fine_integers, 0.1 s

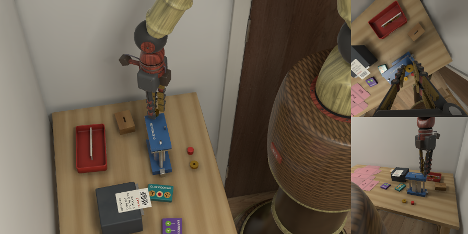R 485 -222 177, -1 1 -100, -65 -76 0, 23. Camera 749 713 1359, -21 -59 -78, -95 32 0
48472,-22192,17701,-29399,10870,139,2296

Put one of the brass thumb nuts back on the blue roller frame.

48609,-22192,17432,-29399,10878,146,5
